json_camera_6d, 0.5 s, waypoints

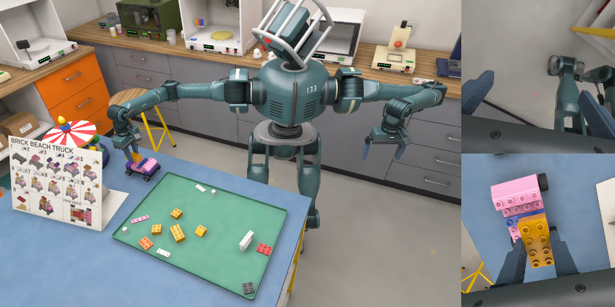R -412 7 1238, 5 75 66, -42 61 -67, 30. L 566 8 1105, 5 76 65, -100 -1 9, 110. Base. Camera 906, -5 -75 -66
{"right": {"position": [-0.412, 0.007, 1.238], "rotation": [0.906, 0.242, -0.346, -0.420, 0.612, -0.670], "gripper": 0.030}, "left": {"position": [0.566, 0.008, 1.105], "rotation": [-0.077, 0.654, -0.753, -0.996, -0.009, 0.094], "gripper": 0.110}, "base": [0.000, 0.000, 0.000]}

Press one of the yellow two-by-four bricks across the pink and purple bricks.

{"right": {"position": [-0.429, 0.017, 1.258], "rotation": [0.911, 0.239, -0.336, -0.410, 0.615, -0.674], "gripper": 0.019}, "left": {"position": [0.566, 0.008, 1.105], "rotation": [-0.077, 0.654, -0.753, -0.996, -0.008, 0.094], "gripper": 0.110}, "base": [0.000, 0.000, 0.000]}
